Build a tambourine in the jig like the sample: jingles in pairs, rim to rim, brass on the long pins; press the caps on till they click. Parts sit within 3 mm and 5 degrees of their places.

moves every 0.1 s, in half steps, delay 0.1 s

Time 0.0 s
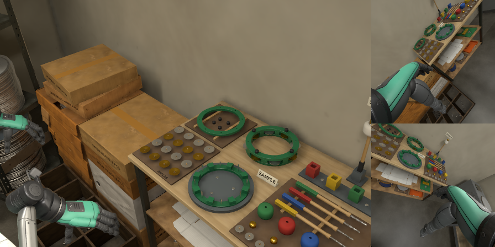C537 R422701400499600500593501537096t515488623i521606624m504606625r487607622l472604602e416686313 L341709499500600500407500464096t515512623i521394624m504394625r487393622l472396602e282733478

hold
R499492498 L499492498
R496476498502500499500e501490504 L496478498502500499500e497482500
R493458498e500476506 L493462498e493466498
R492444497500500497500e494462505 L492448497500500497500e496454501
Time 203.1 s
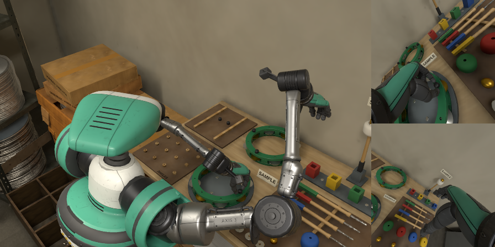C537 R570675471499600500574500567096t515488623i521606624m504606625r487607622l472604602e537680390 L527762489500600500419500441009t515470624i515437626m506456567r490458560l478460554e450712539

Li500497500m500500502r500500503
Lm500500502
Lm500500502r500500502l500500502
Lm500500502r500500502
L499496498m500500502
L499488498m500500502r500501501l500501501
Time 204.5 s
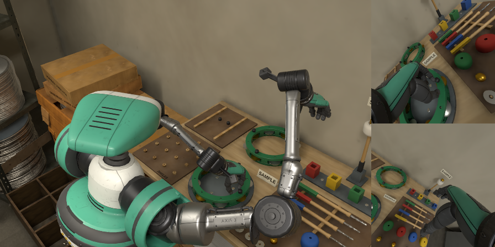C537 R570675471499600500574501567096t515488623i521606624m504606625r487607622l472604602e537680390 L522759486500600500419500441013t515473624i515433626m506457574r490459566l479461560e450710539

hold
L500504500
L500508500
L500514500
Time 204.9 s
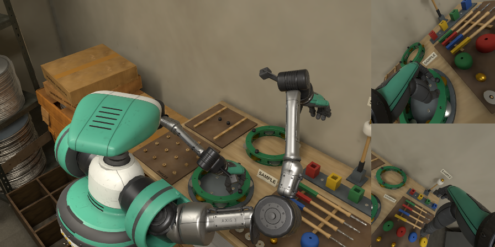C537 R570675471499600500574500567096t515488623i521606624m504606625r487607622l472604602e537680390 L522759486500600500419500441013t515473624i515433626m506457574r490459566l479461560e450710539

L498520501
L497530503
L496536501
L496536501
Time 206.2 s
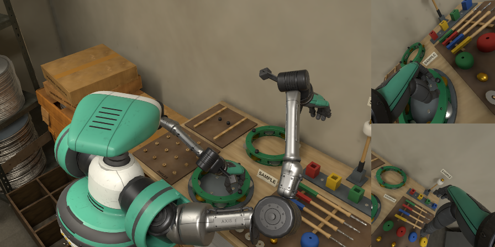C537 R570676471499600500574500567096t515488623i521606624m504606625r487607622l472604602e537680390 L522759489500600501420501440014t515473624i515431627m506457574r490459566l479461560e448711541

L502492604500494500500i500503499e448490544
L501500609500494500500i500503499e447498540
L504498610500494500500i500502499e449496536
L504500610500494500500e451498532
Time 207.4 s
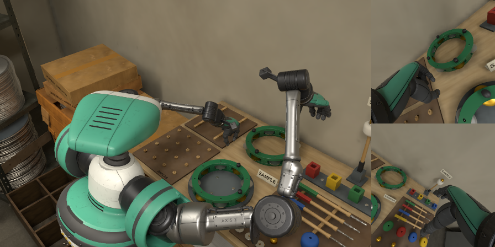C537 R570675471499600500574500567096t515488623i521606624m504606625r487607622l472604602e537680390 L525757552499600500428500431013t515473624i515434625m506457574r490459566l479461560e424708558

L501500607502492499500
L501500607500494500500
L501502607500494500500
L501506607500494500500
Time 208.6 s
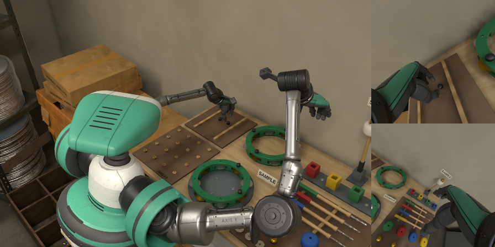C537 R570675471499600500574500567096t515488623i521606624m504606625r487607622l472604602e537680390 L527766606500600500436500423013t515473624i515434625m506457574r490459566l479461560e434713552

hold
L502512499
L502524499
L502530499
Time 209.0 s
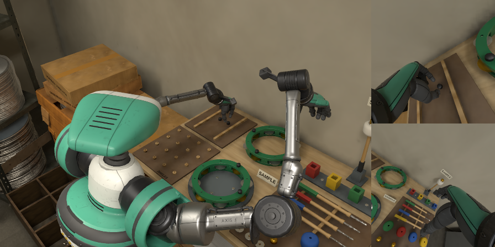C537 R570675471499600500574500567096t515488623i521606624m504606625r487607622l472604602e537680390 L527767606500600500436500423013t515473624i515434625m506457574r490459566l479461560e434713552

L501526502
L500518500
hold
hold
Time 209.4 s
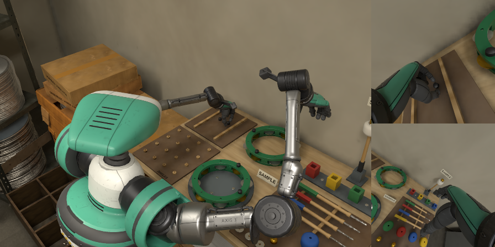C537 R570675471499600500574500567096t515488623i521606624m504606625r487607622l472604602e537680390 L528772606500600500436500423013t515473624i515434625m506457574r490459566l479461560e435715551

hold
L500500500t500498500i500502500
L500496500t500496500i500504500
Lt500495500
Lt500496500i500505500
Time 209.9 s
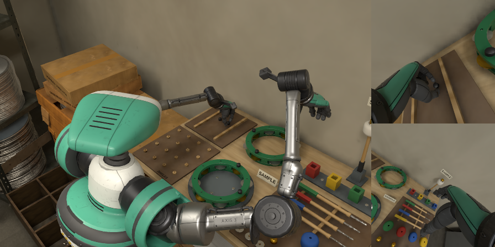C537 R570675471499600500574501567096t515488623i521606624m504606625r487607622l472604602e537680390 L528772606500600500436500423009t515470624i515436625m506457574r490459566l479461560e435715551

Lt500496500i500504500
Lt500498500
Lt501496499i501504499m500500499l500500499
Lt501493498i501506498m500500497r500500497l500500497
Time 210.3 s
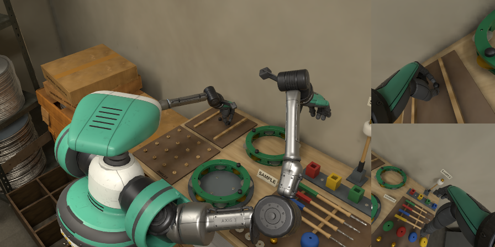C537 R570675471499600500574500567096t515488623i521606624m504606625r487607622l472604602e537680390 L528772606500600500436500423005t515468625i515439626m506457574r490459566l479461560e435715551

Li501506498
Lt500493498i501507498m500500497r500500497
L500496500m500500497r500500497l501499498
L500484500t500494499i501506499m500500497l501499498e500486503
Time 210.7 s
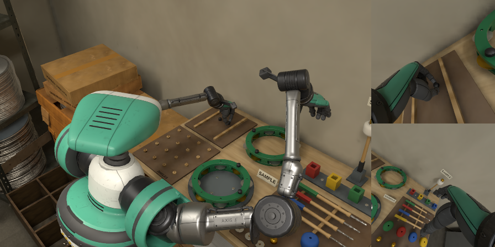C537 R570675471499600500574500567096t515488623i521606624m504606625r487607622l472604602e537680390 L528772606500600500436500423003t515466624i516440625m506457571r490459563l479461557e435715551

L499466496t500496499i500504499m500500497r500500497l500499498e492478509
L493440485500502500500r499499498
L487426469500504500500t501496499r499499499
L476434441500506500500r500499500
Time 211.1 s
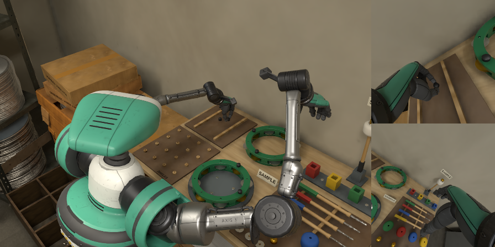C537 R570675471499600500574501567096t515488623i521606624m504606625r487607622l472604602e537680390 L527763604500600500436500423004t515467624i515440625m507456568r490459559l479460554e432712553

L466458416500508500500
L458480402500510500500t501495499e424488531
L457492397498510501500t501494498i501505498
L457500394498510501500t501493498i501506498m500499499l500500499
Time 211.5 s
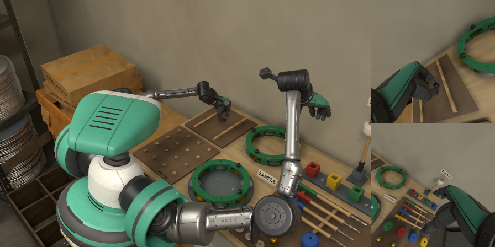C537 R570675471499600500574501567096t515488623i521606624m504606625r487607622l472604602e537680390 L519756587501600501431501427004t515467624i516440625m507456567r490458560l478460554e418708560

L459500396498510501500t500492498i501507498m500499498r499500499
L459500396498510501500r499499498
L459500396498510501500m500500498l500499499e468496506
L457500394498510501500t501493498e474494504
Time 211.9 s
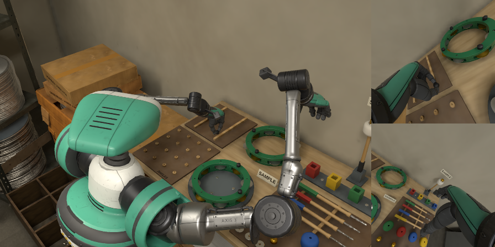C537 R570675471499600500574501567096t515488623i521606624m504606625r487607622l472604602e537680390 L510756566501600501427501432004t515466624i516440625m507455566r490458558l478460553e408708562

L457500394498508501500e483496501
L459500396498508501500e486500502
L459502396498510501500e493502501
L461504399498508501500e498504501
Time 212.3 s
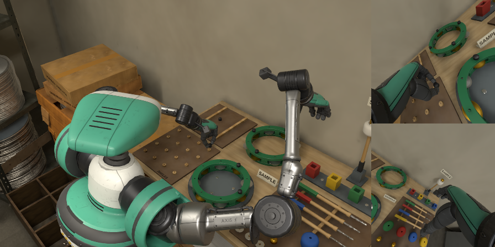C537 R570675471499600500574500567096t515488623i521606624m504606625r487607622l472604602e537680390 L501756544501600501423501437003t515466624i516440625m507456565r489457558l478459553e403707563

L465508409498506501500e507506499
L473512431498506501500e510506499
L484512456
L493506480t501494498
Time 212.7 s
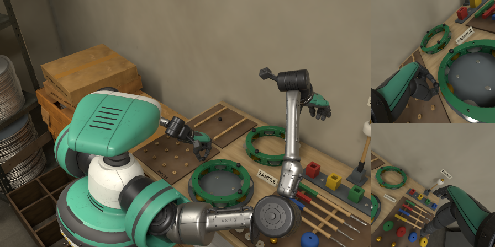C537 R570675471499600500574500567096t515488623i521606624m504606625r487607622l472604602e537680390 L494758528500600501420501440003t515466624i516440625m507456565r489457558l478459553e404708563

Lt501496499i500504499m500500501
Lm500500502r500501501l501501501
Lr500501502
L500500500i501505499m500500502l501501502
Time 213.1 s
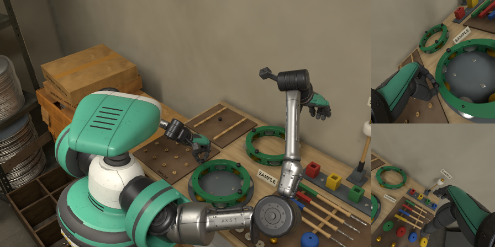C537 R570675471499600500574500567096t515488623i521606624m504606625r487607622l472604602e537680390 L494758526500600501420500441004t515466624i515439625m507456566r490458558l478459553e405709563

L500504497
L502508496
L500510497
L499508498
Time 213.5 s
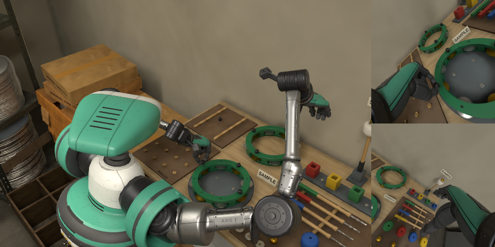C537 R570675471499600500574500567096t515488623i521606624m504606625r487607622l472604602e537680390 L494759526500600500420500441004t515467624i516439626m507456567r490458560l479460555e405709563

L499508498
L500510500
L500510500
L500508500
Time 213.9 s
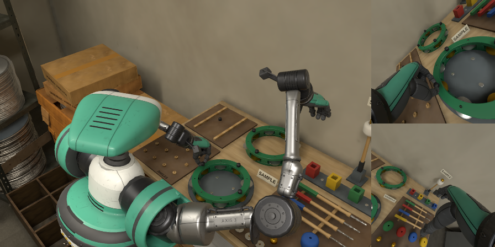C537 R570675471499600500574500567096t515488623i521606624m504606625r487607622l472604602e537680390 L494761526500600500420500441004t515467624i516440626m507456567r490458560l479460555e405710563

hold
L500502500
hold
hold
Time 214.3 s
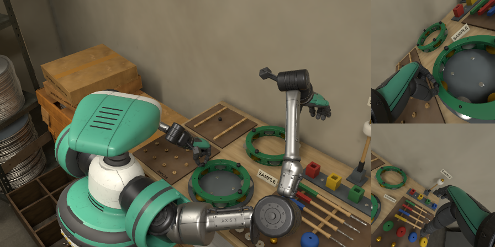C537 R570675471499600500574500567096t515488623i521606624m504606625r487607622l472604602e537680390 L494762526500600500420500441004t515467624i516440626m507456567r490458560l479460555e405711563

Lt501496499i500504499
Lt500499500i500501500
Lt500501500i500499500
Lt500501500i500499500
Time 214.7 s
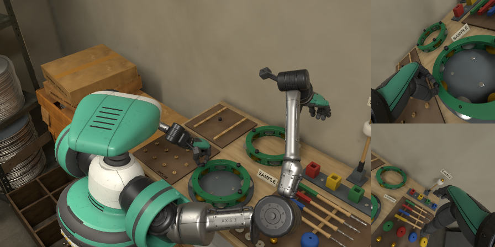C537 R570675471499600500574500567096t515488623i521606624m504606625r487607622l472604602e537680390 L494762526500600500420500441005t515467625i516439626m507456567r490458560l479460555e405711563

Lt500502500i500498500
Lt500502500i500497500
Lt500505500i499495500m500500501r500500501
Lm500500502r500501503l500500502
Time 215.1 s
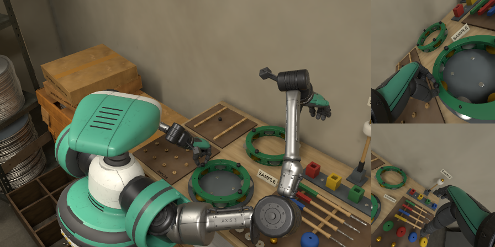C537 R570675471499600500574500567096t515488623i521606624m504606625r487607622l472604602e537680390 L494762526500600500420500441008t515469625i516436626m507456568r490458560l479460555e405711563

Lr500502503l500501503
Lm500500502r500501503
Lm500500502r500500502l501501502
Lr500500502l501500502
Lm499500502r500500502
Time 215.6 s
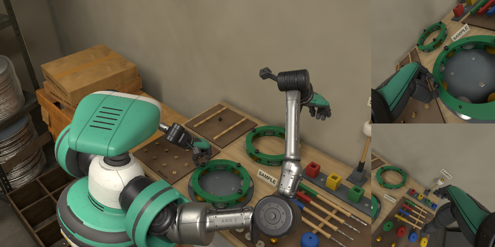C537 R570675471499600500574500567096t515488623i521606624m504606625r487607622l472604602e537680390 L494762526500600500420500441014t515473624i515433626m507456571r490460564l479461558e405711563

L499492498m499500502
L497484500
L492480497m500500502
L485482492
L478488487
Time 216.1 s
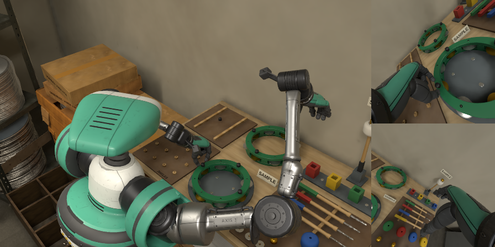C537 R570675471499600500574500567096t515488623i521606624m504606625r487607622l472604602e537680390 L493760525500600500420500441014t515473625i515433626m506456573r490460566l479461559e405710563

L477494485m500500501
L484498490
L493500495
hold
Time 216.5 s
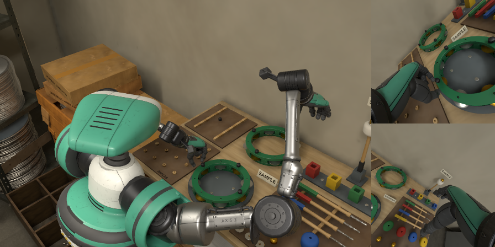C537 R570675471499600500574500567096t515488623i521606624m504606625r487607622l472604602e537680390 L489758523500600500420500441014t515473625i515433626m506456574r490460566l479461559e403709563

hold
L502504499
L502508499
L500514500
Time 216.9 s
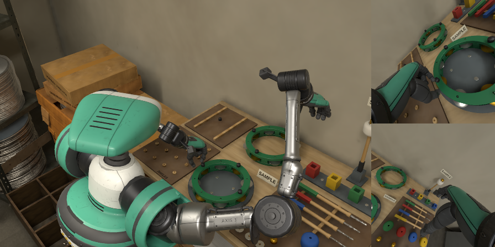C537 R570675471499600500574500567096t515488623i521606624m504606625r487607622l472604602e537680390 L489759523500600500420500441014t515473625i515433626m506456574r490460566l479461559e403710563

L498520501
L497530503
L494536502i500499500
hold
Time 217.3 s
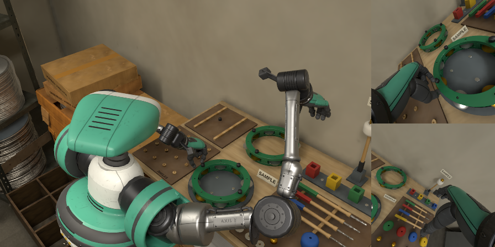C537 R570675471499600500574500567096t515488623i521606624m504606625r487607622l472604602e537680390 L490760523502600501420503440013t515473625i515435625m506456574r490460566l479461559e402711563

L494534500i500497501
Li500496502
hold
L493530498i499494503e500502500
L493516498e503494500
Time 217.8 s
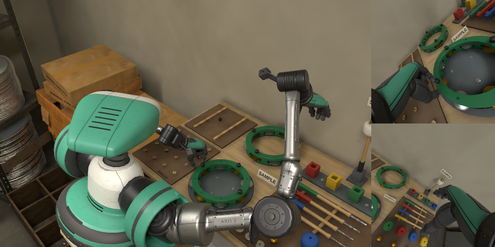C537 R570675471499600500574500567096t515488623i521606624m504606625r487607622l472604602e537680390 L490760524504600502420504441012t515473625i515436624m506456574r490460566l479461559e402711563

L495500504i499493502
L506492535495498507500
L519486568498496504500
L526486589498494501500i500501500
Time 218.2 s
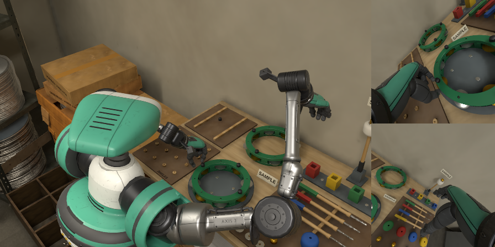C537 R570676471499600500574501567096t515488623i521606624m504606625r487607622l472604602e537680390 L490759526501600500420501440015t515473625i515431626m506456574r490460566l479461559e401709563

L528492597500494500500i500503499
L529498602500492500500i500503499e492492499
L530498603500492500500e497492500
L530498603502492499500i500501500e504494499
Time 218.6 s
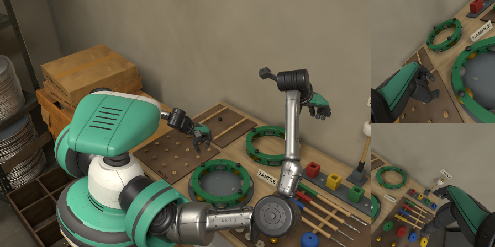C537 R570675471499600500574500567096t515488623i521606624m504606625r487607622l472604602e537680390 L496758545500600500423500437014t515473625i515432625m506456574r490460566l479461559e397708563

L530500603502492499500
L530502600502492499500
L530502600500490500500
L530500600500490500500
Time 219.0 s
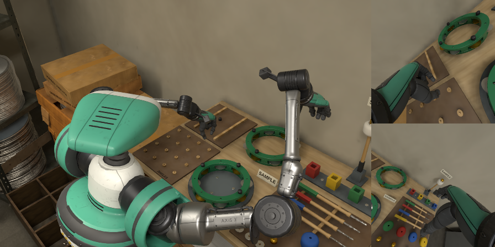C537 R570675471499600500574500567096t515488623i521606624m504606625r487607622l472604602e537680390 L502757564500600500426500433014t515473625i515433625m506456574r490460566l479461559e399708563

L532500602502492499500
L530500600502492499500e541496496
L530500600502492499500e549496493
L532504599502492499500e556500489
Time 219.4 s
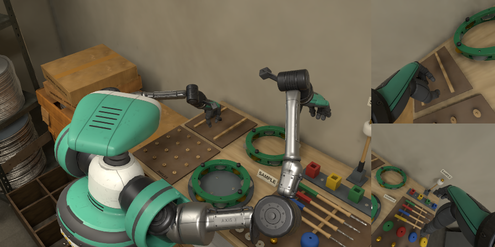C537 R570675471499600500574500567096t515488623i521606624m504606625r487607622l472604602e537680390 L509758588500600499431499428014t515473625i515433625m506456574r490460566l479461559e407708563

L532510596502492499500
L528524589503492500500
L524534577503494500500
L516540550
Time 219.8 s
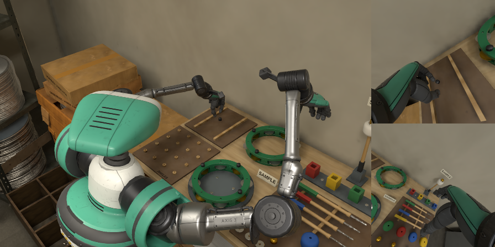C537 R570675471499600500574500567096t515488623i521606624m504606625r487607622l472604602e537680390 L516759608500600499435500424014t515473625i515433625m506456574r490460566l479461559e420709559

L507536523502496499500
L502522506
hold
hold
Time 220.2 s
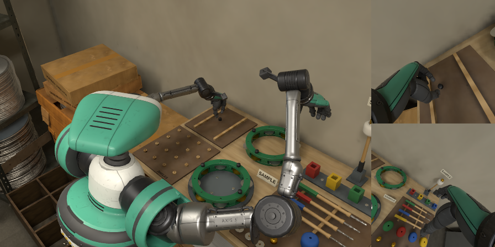C537 R570675471499600500574500567096t515488623i521606624m504606625r487607622l472604602e537680390 L518766615500600500437500422014t515473625i515433625m506456574r490460566l479461559e428712556

hold
hold
hold
L502512499
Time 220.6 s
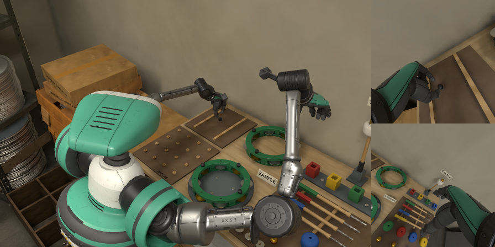C537 R570675471499600500574500567096t515488623i521606624m504606625r487607622l472604602e537680390 L518766615500600500437500422014t515473625i515433625m506456574r490460566l479461559e428712556

L502524499
L502532499
L500530500
L500518500
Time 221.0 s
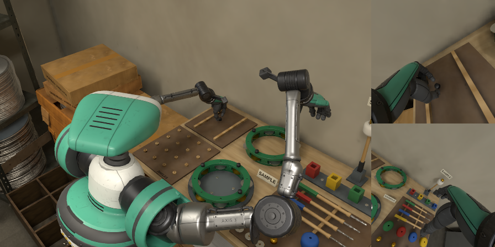C537 R570675471499600500574500567096t515488623i521606624m504606625r487607622l472604602e537680390 L519770615500600500437500422014t515473625i515433625m506456574r490460566l479461559e428714555

L499506498
hold
hold
L500500500t500497500i500503500
L500496500t500495500i500505500
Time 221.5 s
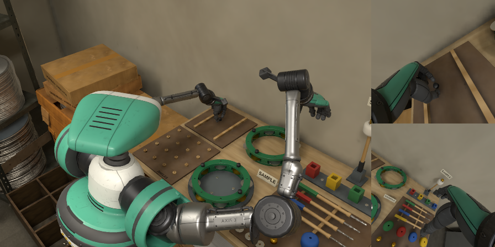C537 R570675471499600500574500567096t515488623i521606624m504606625r487607622l472604602e537680390 L519772615501600500437501422014t515473624i515433625m506456574r490460566l479461559e429715555

Lt500495500i500506500
Lt500495500i500506500
Lt500499500i500502500
Lt501494498i501506498m500500499r500500499l500500499
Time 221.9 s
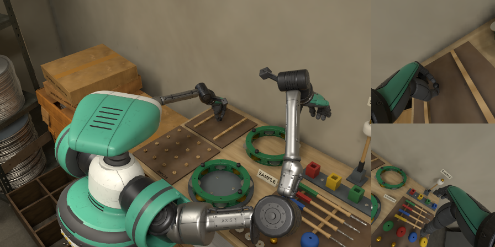C537 R570675471499600500574500567096t515488623i521606624m504606625r487607622l472604602e537680390 L519772615500600500437500422006t515468625i515439626m506456574r490460566l479461559e429715555

Lt501492498i501508498m500500497r500500497l500500497
hold
Li501507498m500500497r500500497
Lm500500497r500500497l501499498
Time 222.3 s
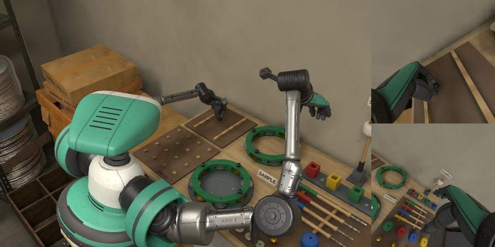C537 R570675471499600500574500567096t515488623i521606624m504606625r487607622l472604602e537680390 L519772615500600500437500422004t515467624i516440626m506456572r490460563l478461557e429715555

L499496498m500500497l501499498
L500484500m500500497r500500497l501499498
L499468498500502500500
L497444487m500500497r500499498l500499498
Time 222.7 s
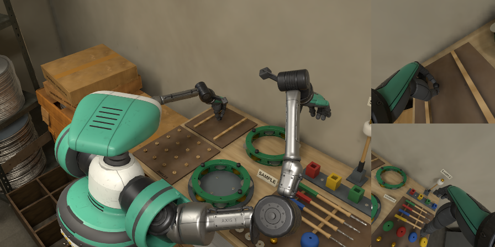C537 R570675471499600500574500567096t515488623i521606624m504606625r487607622l472604602e537680390 L519770615500600500437500422004t515467624i516441625m506456568r490460560l479460554e428714555

L494428471500504500500e464464520
L489436441500504500500
L483456415500504500500m500500498r500499499l500500499
L480480399500506500500
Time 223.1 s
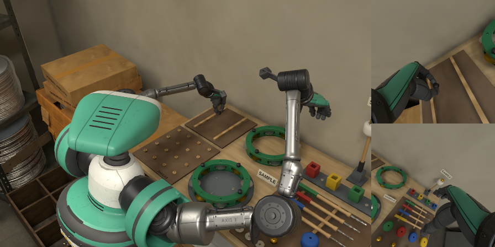C537 R570675471499600500574500567096t515488623i521606624m504606625r487607622l472604602e537680390 L517758606500600501435501424004t515467624i516441625m506456566r490459558l478459553e421708559

L480492396498506501500
L479500395498506501500
L479500395498506501500e464494507
L477500393498506501500e471492506
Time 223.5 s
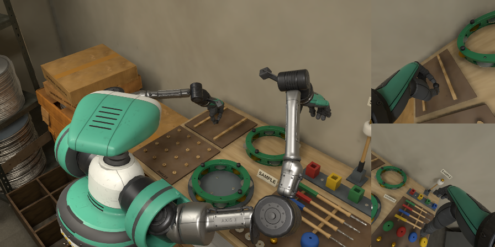C537 R570675471499600500574501567096t515488623i521606624m504606625r487607622l472604602e537680390 L513756588500600501432501426004t515467624i516441625m507456564r490458558l478459552e410708562

L479500392497508500500
L480500393498508501500
L480500393498506501500
L479500392498506501500
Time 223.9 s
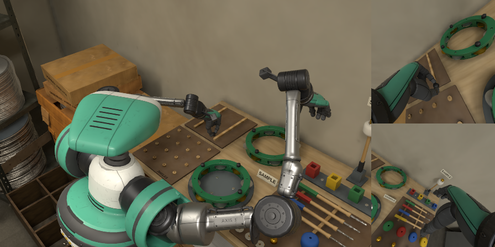C537 R570675471499600500574500567096t515488623i521606624m504606625r487607622l472604602e537680390 L507756563500600501428501430004t515467624i516441625m507456564r490458558l478459552e405707563

L479500392498506501500e507498499
L480500393498506501500e514496498
L479500395498508501500e520498496
L479500395498508501500e527502495
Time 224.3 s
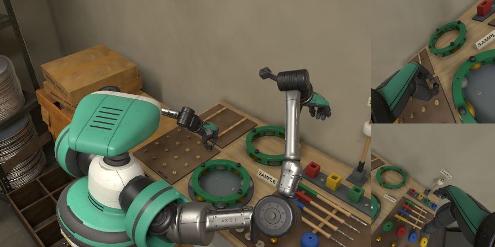C537 R570675471499600500574500567096t515488623i521606624m504606625r487607622l472604602e537680390 L503756544500600501426501433004t515467624i516441625m507456564r490458558l478459552e406707563

L479498395500506500500e536502493
L480500393500506500500e545504491
L480498393498506501500e552504487
L479500392498506501500e558504482
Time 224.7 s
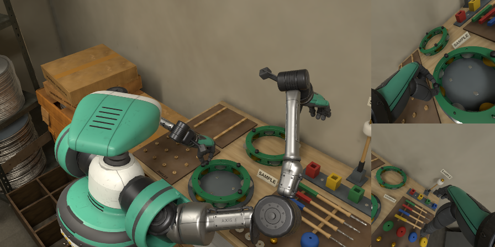C537 R570675471499600500574501567096t515488623i521606624m504606625r487607622l472604602e537680390 L498756519500600501423501437004t515467624i516441625m507456564r490458558l478459552e413707561

L477500393498506501500e564506477
L480504399e568508471
L480508409498504501500e565512468
L488508434e549508474
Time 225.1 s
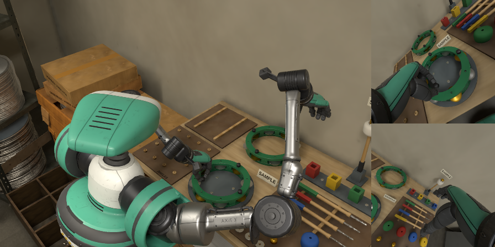C537 R570675471499600500574501567096t515488623i521606624m504606625r487607622l472604602e537680390 L493757500500600500421500439004t515467624i516441625m507456564r490458558l478459552e426709557

L491510458500502500500
L494506481500502500500
L498502494
hold
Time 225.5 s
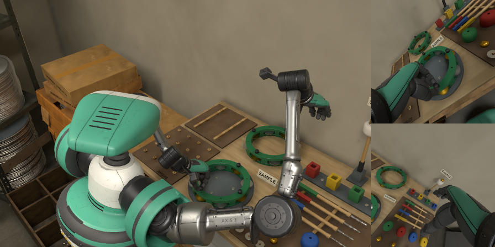C537 R570675471499600500574501567096t515488623i521606624m504606625r487607622l472604602e537680390 L491758490500600501420500440004t515467624i516441625m507456564r490458558l478459552e434710552

hold
L500500500
L501504502
L501508504
L500510506
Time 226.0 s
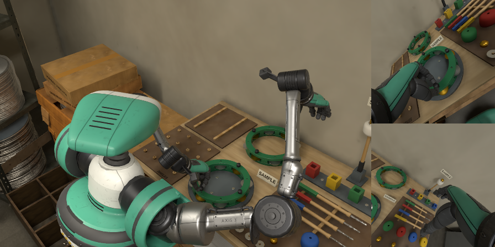C537 R570675471499600500574500567096t515488623i521606624m504606625r487607622l472604602e537680390 L492759490500600500419500441004t515467624i516441625m507456564r490458558l478459552e433710553

L500508503
L500508500
L500508500
L500508500
